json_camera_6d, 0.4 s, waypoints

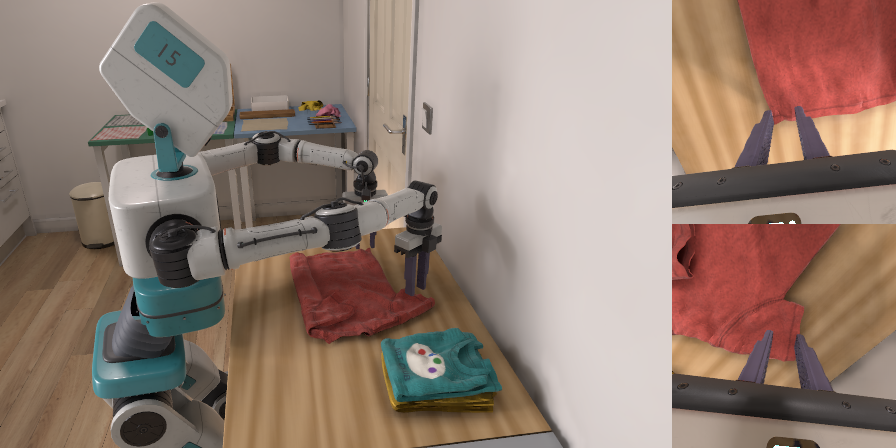R 207 164 1384, 1 90 43, 74 -30 60, 34. L 88 60 1620, 1 90 43, -99 7 -10, 34. Base. Camera 795, -2 -90 -43
{"right": {"position": [0.207, 0.164, 1.384], "rotation": [-0.670, -0.311, 0.674, 0.742, -0.295, 0.602], "gripper": 0.034}, "left": {"position": [0.088, 0.060, 1.620], "rotation": [0.121, 0.422, -0.898, -0.992, 0.065, -0.104], "gripper": 0.034}, "base": [0.000, 0.000, 0.000]}

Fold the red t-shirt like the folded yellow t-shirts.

{"right": {"position": [0.208, 0.195, 1.398], "rotation": [-0.675, -0.307, 0.671, 0.738, -0.306, 0.602], "gripper": 0.034}, "left": {"position": [0.085, 0.084, 1.633], "rotation": [0.131, 0.427, -0.895, -0.991, 0.078, -0.108], "gripper": 0.034}, "base": [0.000, 0.000, 0.000]}
